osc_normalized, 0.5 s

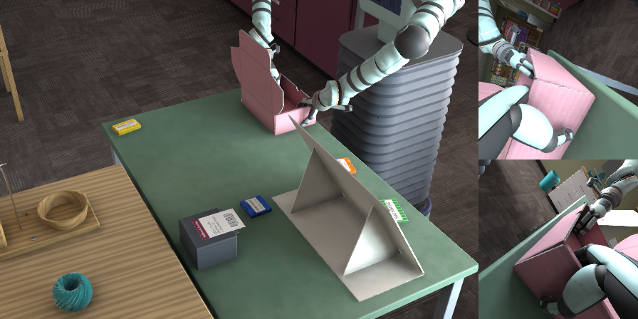R 459 -100 822, 20 4 -98, 1 100 4, 32, tips 13 19 104, 18 64 106, 3 63 105. L 461 113 820, 35 -12 -93, 4 99 -11, 4, tips 14 -30 104, 19 -46 104, 3 -46 105. Base. Camera 1421 1504 1901, -37 -71 -59, -88 47 0

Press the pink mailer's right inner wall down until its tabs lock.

[0.005, -0.016, -0.023, -0.219, -0.007, -0.049, 1.00, 0.015, 0.149, -0.054, -0.007, -0.123, -0.031, 0.007, -0.064, -0.017, 0.000, 0.002, 0.000, 0.000, 0.000, 0.000, 1.00, 0.000, 0.000, 0.000, 0.000, 0.000, 0.000, 0.000, 0.000, 0.000, 0.000, 0.000, 0.000]
